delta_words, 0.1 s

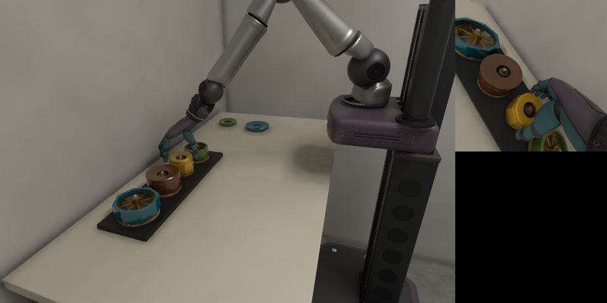R -172 417 865, 0 100 0, -100 0 -7, 84, tips 15 -3 125, 21 96 126, 4 97 126, -13 97 122, -28 97 106. Base. Camera 490, -2 42 91, 100 5 0

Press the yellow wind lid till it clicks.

R up 10t500500500i500500500r500500500l500499501 B500500500
